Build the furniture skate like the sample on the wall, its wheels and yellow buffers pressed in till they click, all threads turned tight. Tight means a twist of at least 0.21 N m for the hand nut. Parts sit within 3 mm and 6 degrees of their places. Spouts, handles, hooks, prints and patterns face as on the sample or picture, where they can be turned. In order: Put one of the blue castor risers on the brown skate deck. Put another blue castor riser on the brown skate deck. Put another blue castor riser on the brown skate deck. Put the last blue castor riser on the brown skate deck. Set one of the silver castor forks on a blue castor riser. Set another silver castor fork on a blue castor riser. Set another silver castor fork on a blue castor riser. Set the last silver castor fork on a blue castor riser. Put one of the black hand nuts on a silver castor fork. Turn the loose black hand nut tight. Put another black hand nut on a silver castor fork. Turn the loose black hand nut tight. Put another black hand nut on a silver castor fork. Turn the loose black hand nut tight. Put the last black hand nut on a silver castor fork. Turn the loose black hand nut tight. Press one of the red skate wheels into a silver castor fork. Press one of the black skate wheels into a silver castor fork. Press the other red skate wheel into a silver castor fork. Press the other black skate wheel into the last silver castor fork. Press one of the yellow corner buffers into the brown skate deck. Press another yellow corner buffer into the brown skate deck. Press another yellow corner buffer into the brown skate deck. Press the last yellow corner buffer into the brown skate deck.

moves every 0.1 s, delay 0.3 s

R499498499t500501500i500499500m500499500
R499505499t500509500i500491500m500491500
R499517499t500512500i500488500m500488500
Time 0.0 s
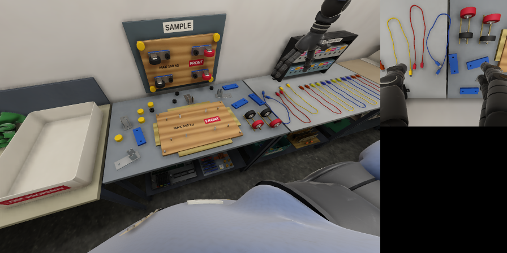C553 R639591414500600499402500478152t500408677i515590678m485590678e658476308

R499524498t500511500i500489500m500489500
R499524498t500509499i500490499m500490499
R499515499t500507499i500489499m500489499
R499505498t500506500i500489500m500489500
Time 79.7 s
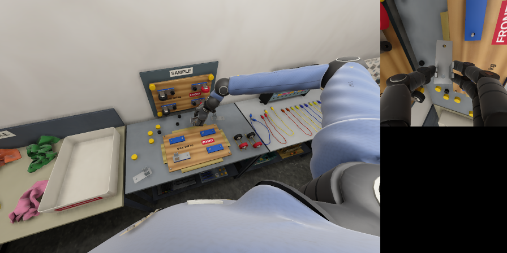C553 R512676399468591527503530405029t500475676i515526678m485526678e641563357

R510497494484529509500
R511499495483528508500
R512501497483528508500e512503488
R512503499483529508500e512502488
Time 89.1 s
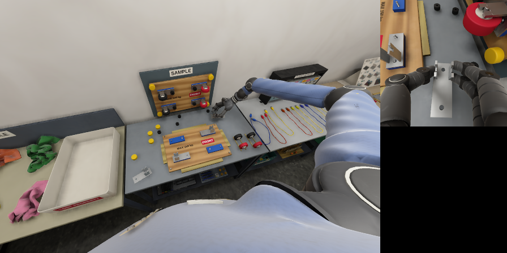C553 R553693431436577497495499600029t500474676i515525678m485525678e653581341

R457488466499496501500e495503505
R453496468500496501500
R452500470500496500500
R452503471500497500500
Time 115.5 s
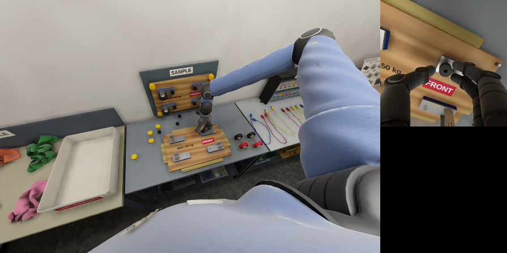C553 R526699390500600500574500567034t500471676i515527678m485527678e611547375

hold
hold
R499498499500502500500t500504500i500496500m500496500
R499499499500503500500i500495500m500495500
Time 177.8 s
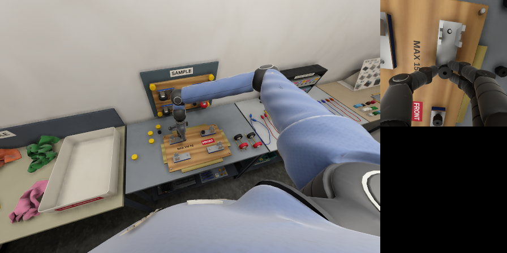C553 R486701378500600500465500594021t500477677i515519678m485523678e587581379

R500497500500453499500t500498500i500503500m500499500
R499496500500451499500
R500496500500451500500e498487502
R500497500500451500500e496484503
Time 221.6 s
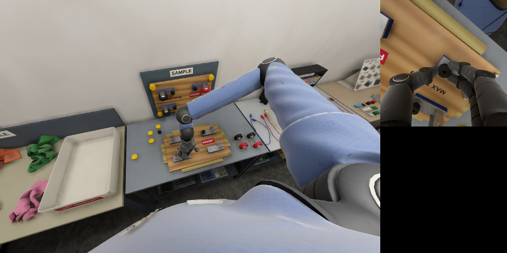C553 R497700344500600500426500433016t500479676i515518677m485518678e589574380

R500499498500547500500
R499499498500547500500
R499498498501546500500e505509497
R499499498501546500500
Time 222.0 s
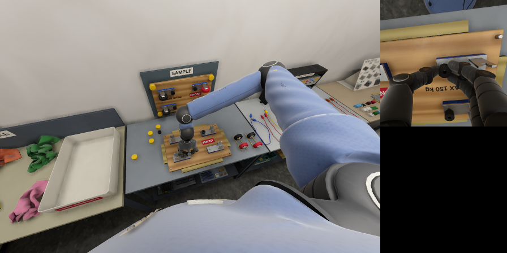C553 R497700343500600500400500498016t500479676i515518677m485518678e591577379

R499499498500547500500e503507497
R499498498500547500500i500490496m500486495
R499499498500534500500
R500499499500515500500
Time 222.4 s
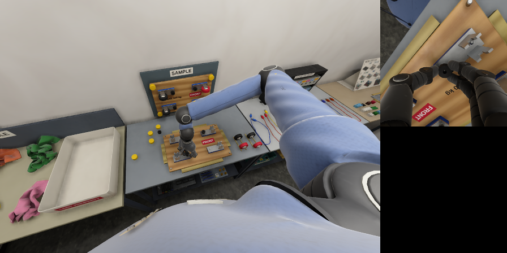C553 R497700343500600500422500563016t500480676i515518677m485519678e592581378

R500499499500504500500
hold
Rt500515494
Rt500507498i500495499m500494498e501494501
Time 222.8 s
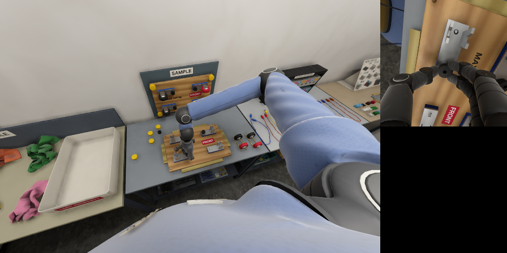C553 R497700343500600500453500588016t500480676i515518677m485518678e593584377

R500500499500500500500t500499500i500501500m500501500e500489503
R500500499500499500500t500498500i500502500m500502500e498488503
R500499499500497500500t500497500i500503500m500503500e498488503
R500498499500488500500t500497500i500504500m500503500e498490502
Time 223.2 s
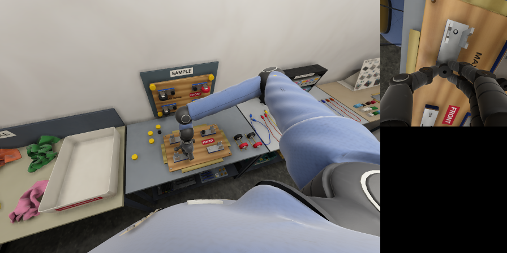C553 R497701343500600500454500589017t500479676i515518678m485519678e593583378

R500497499500476500500m500503500
R500497499500465499500t500499500e501492502
R500497499500457499500i500502500m500502500
R499497500500454499500e500489503
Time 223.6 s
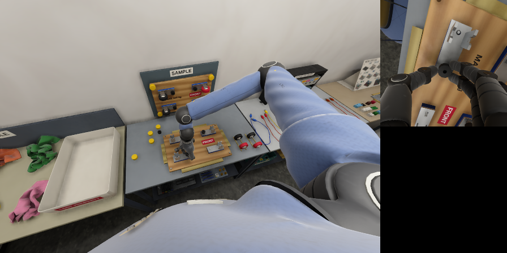C553 R497700343500600500443500582024t500476676i515522678m485522678e591577379

R499497500500453500500t500499500m500501500
R499497500500452500500e501488502
R499497500500452499500
R499497500500452499500
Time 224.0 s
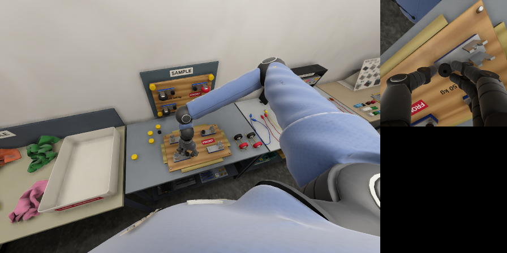C553 R497699343500600500405500531027t500475676i515524678m485524678e589574380

R499498499500452499500e499491502
R499498500500452500500
R499498500500453500500e502498499
R499498499500455499500
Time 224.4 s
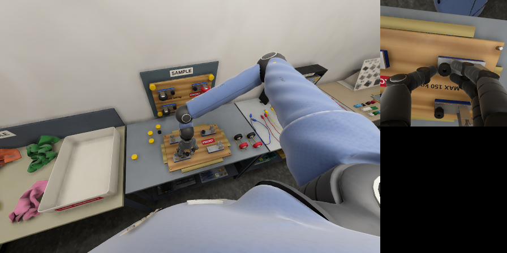C553 R497699344500600500408500460028t500474676i515524678m485524678e588569382

R499498499500456499500
R498499500500454500500
R498499499500453500500
R498499499500452500500e495491501
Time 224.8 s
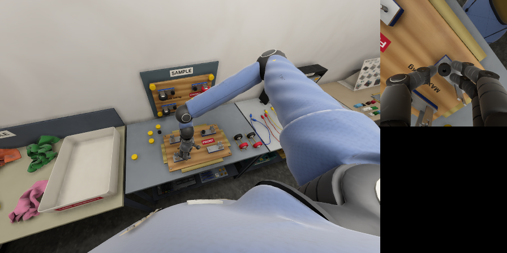C553 R497698344500600500455500410028t500474676i515524678m485524678e586567382

R498499499500452499500
R498498499501452499500
R498498498500452500500e497491501
R499499498500452500500
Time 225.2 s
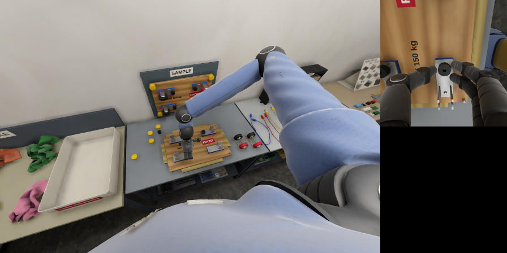C553 R497699344500600500525500403028t500474676i515524678m485524678e584564383

R499499498500452500500
R499499497500452499500e496491502
R500499498500452499500
R499500498500452500500e495489501
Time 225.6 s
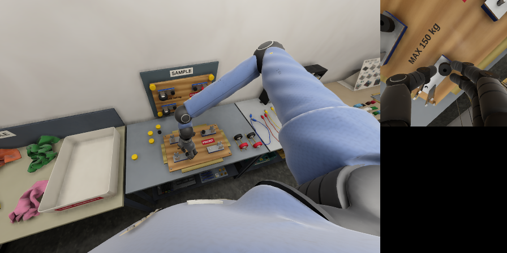C553 R496699344500600500583500444028t500474676i515524678m485524678e581560384

R499501498500453500500
R499499498500453500500
R500499498500452499500
R500501498500452499500
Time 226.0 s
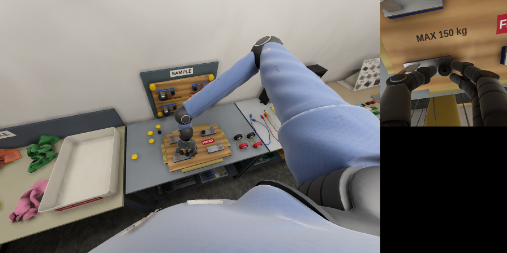C553 R496699343500600500599500514028t500474676i515524678m485524678e578555385

R499501498500452500500e494489501
R500501498500452500500
R500500499500452500500
R501501499500452499500
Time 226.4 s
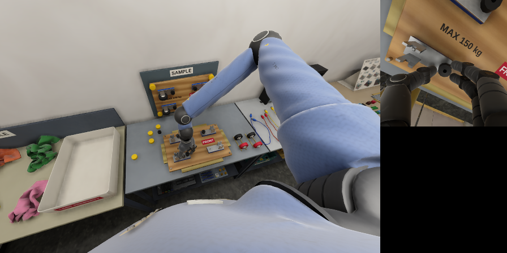C553 R496699343500600500565500576028t500474676i515524678m485524678e574552385

R500499499500465499500e494491500
R500499499500485500500
R500498499500497500500
hold
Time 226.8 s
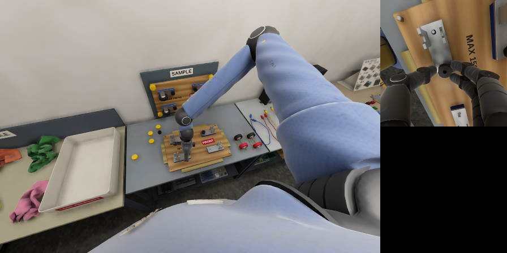C553 R497701343500600500501500600028t500474676i515524678m485524678e571548386

R499500498m500499500
Rt500504500i500496500m500495500
R499499499500501500500
R499499499500505500500t500504500i500496500m500495500
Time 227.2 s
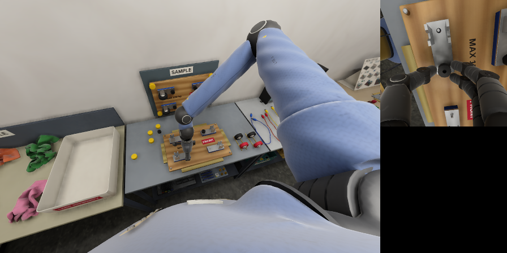C553 R497698343500600500494500600028t500474676i515524678m485524678e570544386

R499499499500510500500t500499500i500496500m500500499
R499499499500519500500t500499500i500496500e512512499
R499499498500531500500i500496500m500500499e522525498
R499499498500540500500t500501500i500500499
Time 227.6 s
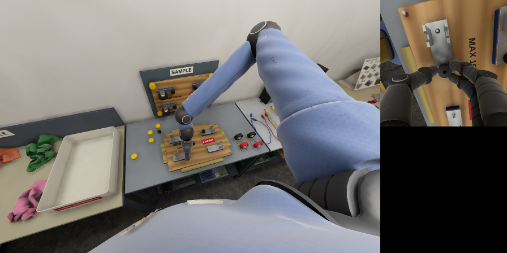C553 R497698343500600500499500600022t500477677i515521678m485522679e570545386

R500500499501546500500t500508498i500496498m500494499
R499500499501548500500t500514495i500491496m500489497
R499499499500549500500t500517494i500487496m500487496
R499499499500549501500t500515494i500487496e512510498
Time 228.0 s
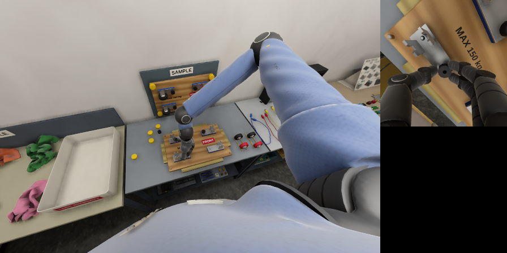C553 R496699343500600500547500588021t500476676i515519678m485522678e576553385

R500499499501549501500t500515494i500486496m500488496
R500498499500549500500
R499499499500548500500
R499499499500548500500e508509498
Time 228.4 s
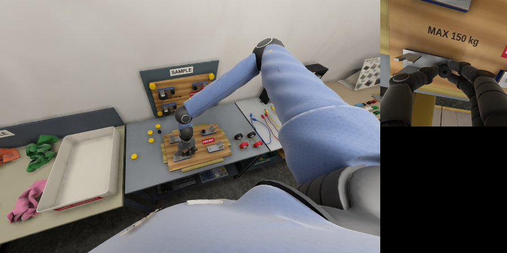C553 R496698343500600500594500534016t500479676i515518677m485519677e580557384

R500499499500549500500
R500499499500549500500
R500499499500549501500e510510496
R500499499501549501500
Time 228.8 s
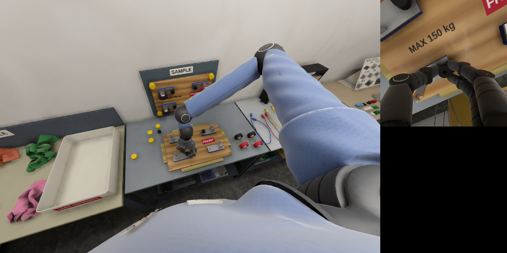C553 R496698344500600500592500462016t500479676i515517678m485519677e582562383

R500499499501549500500
R500499499500549500500e507506498
R500499499500547500500e503498500
R500499499500545500500
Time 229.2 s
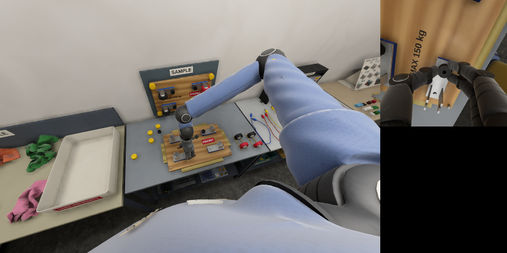C553 R497699344500600500542500409016t500479676i515517678m485518677e585566382

R500499499501546501500e507506497
R500499499501548501500
R500499498500548500500
R500499498500549500500e507509497
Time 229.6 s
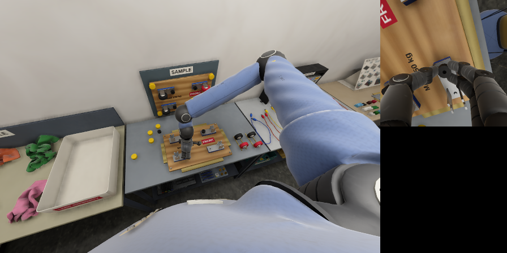C553 R497699344500600500473500404016t500479676i515517678m485518677e586568382

R500499498500549500500
R500499498500547500500
R500499498501547500500e506507498
R500499498501547500500
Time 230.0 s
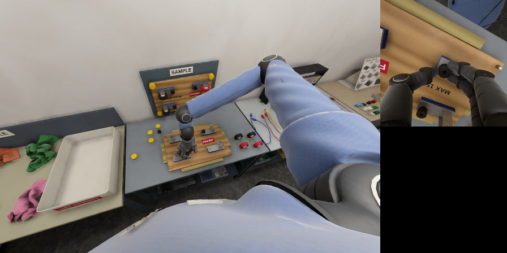C553 R497699344500600500416500446016t500479676i515517678m485519677e589572381

R499499498500546500500
R499499498500546500500e505508497
R500499498501547500500
R499499498501547500500e506507498
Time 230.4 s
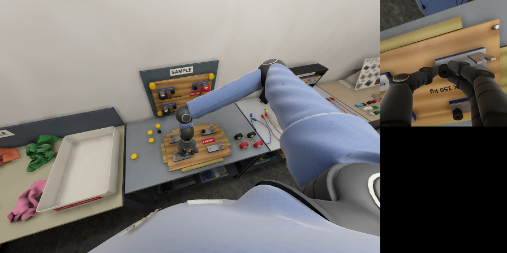C553 R497699343500600500401500514016t500479676i515517678m485519677e590575380

R499499498500546500500
R500499498500534500500
R500499499500516500500
hold
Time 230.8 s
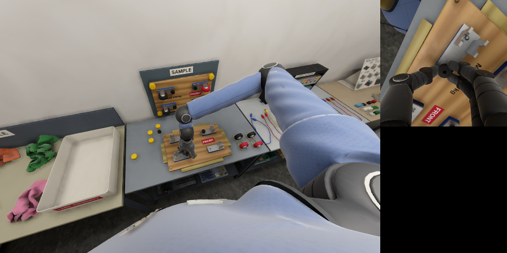C553 R497699343500600500434500575016t500479676i515517678m485519677e592579379

hold
Rt500511496i500491496m500492497e499494501
R500500499500500500500t500503499i500497499m500498499e497487503
R500500499500499500500t500499500i500501500m500501500e496487503
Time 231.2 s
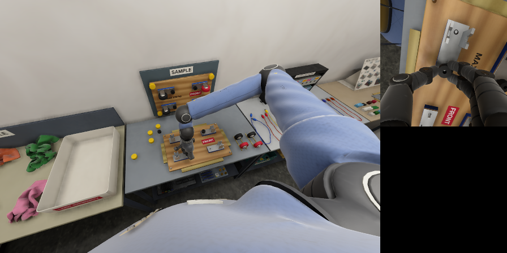C553 R497699343500600500453500588016t500479676i515517678m485519677e592580378

R500498499500495500500t500498500i500502500m500502500e497489502
R500498499500483499500t500497500i500503500m500503500e499490503
R500498499500471499500t500497500i500503500m500503500
R500497499500461500500m500503500e500491501
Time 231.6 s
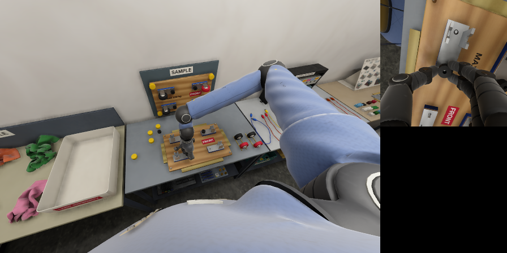C553 R497699343500600500452500588019t500478676i515519678m485520677e591576380

R500497499500455500500
R500497500500453499500m500501500
R499497500500452499500t500501500e499491502
R499497500500452500500m500499500
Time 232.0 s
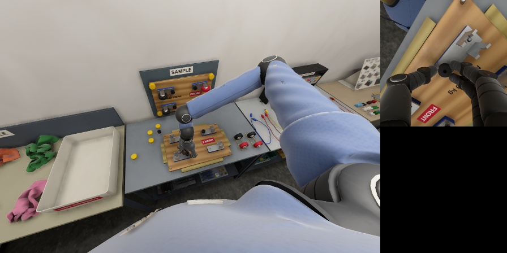C553 R497698343500600500417500556026t500475676i515522678m485523678e589572381

R499497499500452500500t500500499i500502500m500500501e499490501
R499497499500453499500t500499500m500501500
R499497500500454499500m500501500e501498500
R499498500500455500500t500499501
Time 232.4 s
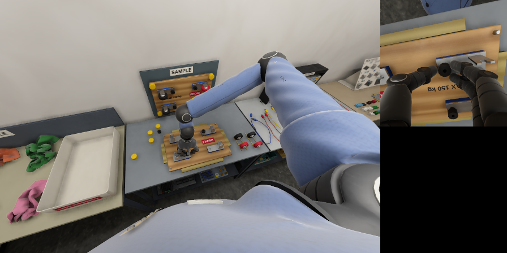C553 R497698344500600500401500487025t500475676i515522678m485524678e588569382

R499499500500455500500i500501500
R499499499500453499500e497492502
R498499499500452499500
R497498499500452500500e498489502
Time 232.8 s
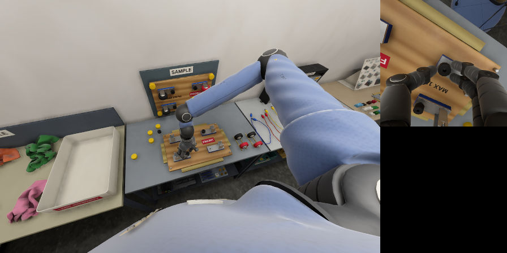C553 R497697344500600500432500427028t500474676i515524678m485524678e587566382

R498498499500452500500
R499499499500452500500
R499499498500452500500e497491501
R499499499501452499500
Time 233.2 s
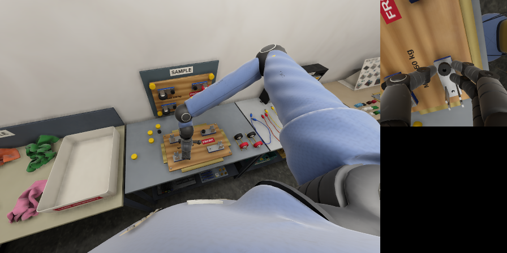C553 R497697344500600500498500400028t500474677i515525678m485525678e584563383

R498498499501452499500
R498499498500452500500e498491501
R499499498500453500500
R499499498500453499500
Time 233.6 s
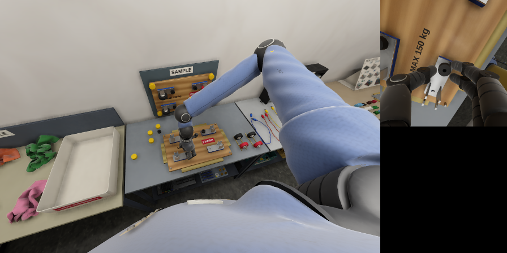C553 R496697344500600500565500424028t500474677i515525678m485525678e581558384

R499499497500452499500e495491502
R499500498500452500500
R499500498500452500500e497491501
R500500498500452499500
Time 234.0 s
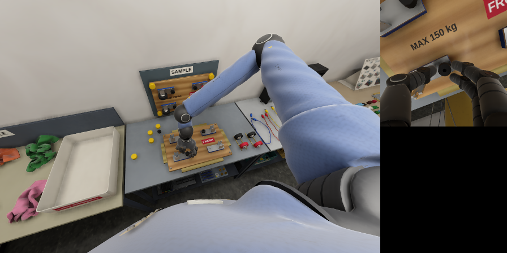C553 R496697343500600500599500486028t500474677i515525678m485525678e578554385

R500500498500452499500e494491501
R500500498500452500500
R500500499500452500500e494490501
R500501499500452499500
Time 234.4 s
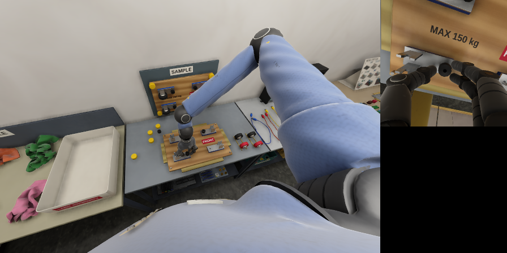C553 R496697343500600500583500555028t500474677i515525678m485525678e574550385

R500500499500452499500
R500500498500456500500
R501500499500472500500
R500499499
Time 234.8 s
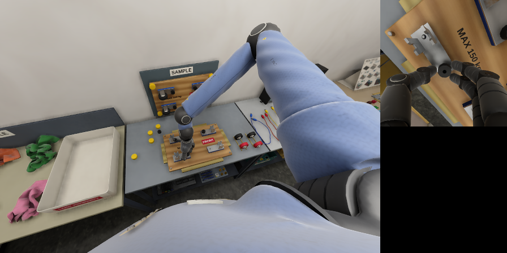C553 R496699343500600500526500597028t500474677i515525678m485525678e570546386

hold
hold
R499499499500501500500t500504500i500496500m500496500
R499499499500503500500t500505500i500495500
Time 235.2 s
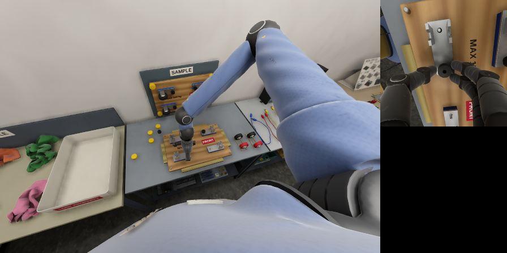C553 R497699343500600500492500600028t500474677i515525678m485525678e569544386

R499499498500507500500t500505500i500495500m500496500
R499499498500513500500t500500499i500495500m500495500e512514500
R499499499500524500500t500499500i500495500m500501500e521523499
R500499499500535500500t500507498i500496498m500495498
R499499499500542500500t500514496i500492497m500491497
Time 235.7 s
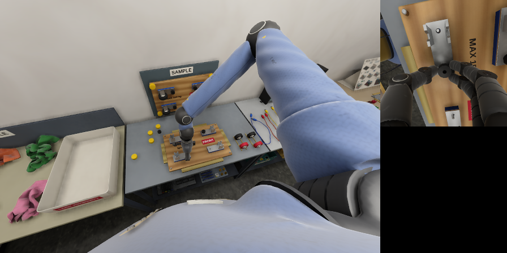C553 R497699343500600500497500600022t500477677i515521678m485522678e570545386

R498499499500547500500t500519493i500488495m500487496
R499499499501549500500t500517493i500487495e510511499
R499499500501549500500t500517493i500486495m500487496
R500499500500549500500m500488496e510510498
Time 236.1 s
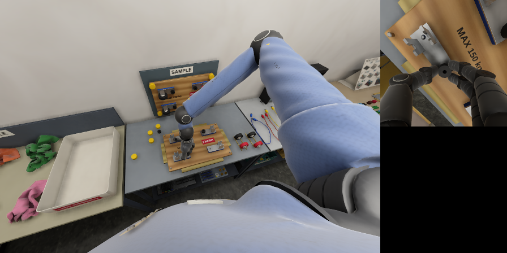C553 R496699343500600500544500590018t500479676i515519678m485520677e576552385

R500499500500549501500
R500499499500549500500e510510498
R500499499500549500500
R500499499501549500500
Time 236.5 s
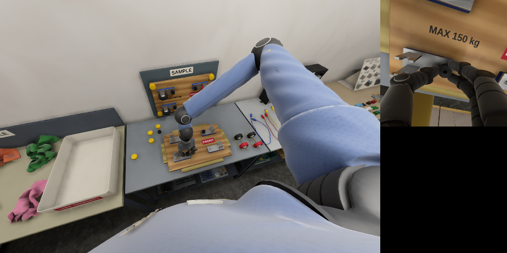C553 R496699343500600500593500537016t500480676i515518678m485519677e579557384

R500499499501549500500e508510498
R500499499500549500500
R501499499500549500500e509510497
R501499498500549501500
